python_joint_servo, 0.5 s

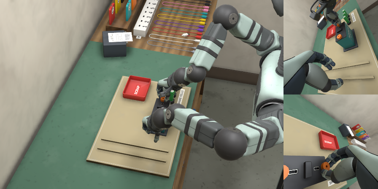R joints 135 -15 47 101 66 -18 58, 478 -47 964, 0 0 -100, 68 -73 0, 15, tips 13 25 104, 20 54 105, 5 53 105, -8 34 53. L joints 141 54 39 116 32 -18 -79, 471 198 1000, 0 0 -100, -57 82 0, 34, tips 13 -16 104, 20 -62 105, 5 -62 105, -8 -34 55. Torso joints 721. Base. Camera 265 1357 2236, 16 -73 -66, -97 -23 2
right.servo_j([2.350, -0.262, 0.820, 1.755, 1.154, -0.313, 1.007])
right.gripper.move(0.015)
right.move_thumb(0.013, 0.025, 0.104)
right.move_index(0.020, 0.054, 0.105)
right.move_middle(0.005, 0.053, 0.105)
right.move_ring(-0.008, 0.034, 0.053)
left.servo_j([2.454, 0.938, 0.673, 2.017, 0.565, -0.319, -1.376])
left.gripper.move(0.034)
left.move_thumb(0.013, -0.016, 0.104)
left.move_index(0.020, -0.062, 0.105)
left.move_middle(0.005, -0.062, 0.105)
left.move_ring(-0.008, -0.034, 0.055)
torso.move(0.721)
base.move(0.000, 0.000, 0.000)

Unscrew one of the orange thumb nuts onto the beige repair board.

right.servo_j([2.424, 0.088, 0.730, 2.085, 0.673, 0.192, 0.141])
right.gripper.move(0.000)
right.move_thumb(0.014, 0.036, 0.101)
right.move_index(0.019, 0.048, 0.103)
right.move_middle(0.005, 0.047, 0.103)
right.move_ring(-0.008, 0.034, 0.049)
left.servo_j([2.452, 0.938, 0.673, 2.015, 0.564, -0.319, -1.377])
left.gripper.move(0.033)
left.move_thumb(0.013, -0.015, 0.104)
left.move_index(0.020, -0.063, 0.105)
left.move_ring(-0.009, -0.034, 0.056)
